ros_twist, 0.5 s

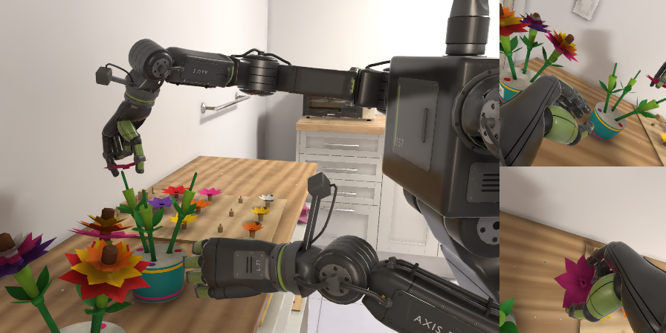R 621 -150 191, -17 18 -97, 77 -59 -24, 38, tips 15 10 125, 15 82 125, 6 44 71, -10 41 63, -21 39 57. L 448 141 130, 30 -87 -40, -95 -25 -16, 11, tips 15 -34 124, 21 -60 125, 4 -60 125, -12 -60 122, -28 -62 109. Base. Camera 442 786 419, -7 -97 -23, -100 7 1

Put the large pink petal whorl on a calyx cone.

right_twist: {linear: {x: -0.005, y: 0.159, z: 0.077}, angular: {x: 0.20, y: 0.06, z: 0.61}}
right_gripper: {position: 0.035}
right_thumb: {thumb_x: 0.000, thumb_y: 0.000, thumb_z: 0.000}
right_index: {index_x: 0.000, index_y: 0.000, index_z: 0.000}
right_middle: {middle_x: 0.000, middle_y: 0.000, middle_z: 0.000}
right_ring: {ring_x: 0.000, ring_y: 0.000, ring_z: 0.000}
right_little: {little_x: 0.000, little_y: 0.000, little_z: 0.000}
left_twist: {linear: {x: 0.000, y: 0.001, z: 0.000}, angular: {x: 0.00, y: 0.00, z: 0.00}}
left_gripper: {position: 0.011}
left_thumb: {thumb_x: 0.000, thumb_y: 0.000, thumb_z: 0.000}
left_index: {index_x: 0.000, index_y: 0.000, index_z: 0.000}
left_middle: {middle_x: 0.000, middle_y: 0.000, middle_z: 0.000}
left_ring: {ring_x: 0.000, ring_y: 0.000, ring_z: 0.000}
left_little: {little_x: 0.000, little_y: 0.000, little_z: 0.000}
cmd_vel: {linear: {x: 0.000, y: 0.000}, angular: {z: 0.000}}
